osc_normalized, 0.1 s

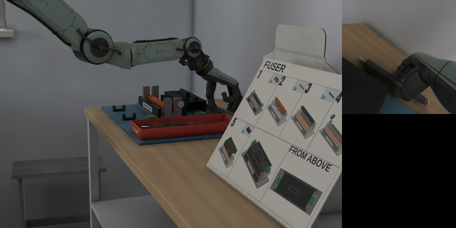R 860 98 24, 8 -1 -100, 99 -9 8, 37, tips 19 28 149, 31 84 149, 9 85 150, -13 48 80. Base. Camera -44 -1432 411, 41 89 -22, 91 -42 1

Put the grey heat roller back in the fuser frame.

[0.000, 0.000, -0.003, 0.000, 0.000, 0.000, 0.36, 0.000, 0.000, 0.000, 0.000, 0.000, 0.000, 0.000, 0.000, 0.000, 0.000, 0.000, 0.000, 0.000, 0.000, 0.000]
